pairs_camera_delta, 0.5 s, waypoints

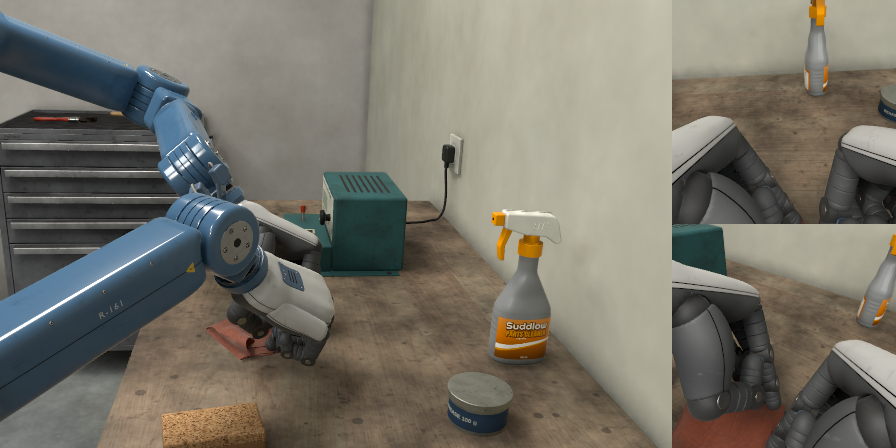R -90 171 948, -26 72 65, 93 0 36, 0, tips 30 62 114, 25 67 177, 9 62 106, -14 57 94, -32 55 85. L -63 146 985, 12 98 -17, -90 3 -43, 0, tips 30 -63 114, 25 -67 177, 9 -62 106, -14 -57 94, -31 -55 85. Camera 469, 4 -95 -30

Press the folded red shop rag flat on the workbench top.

R: position x=+1 y=+1 z=+0 thumb thumb_x=+0 thumb_y=+0 thumb_z=+0 index index_x=-1 index_y=+2 index_z=+0 middle middle_x=+0 middle_y=+0 middle_z=+0 ring ring_x=+0 ring_y=+0 ring_z=+0 little little_x=+0 little_y=-1 little_z=+0 | L: position x=+0 y=+0 z=+0 thumb thumb_x=+1 thumb_y=+0 thumb_z=+1 index index_x=+0 index_y=-1 index_z=+1 middle middle_x=+0 middle_y=+0 middle_z=+0 ring ring_x=+0 ring_y=+0 ring_z=+1 little little_x=+0 little_y=+0 little_z=+0
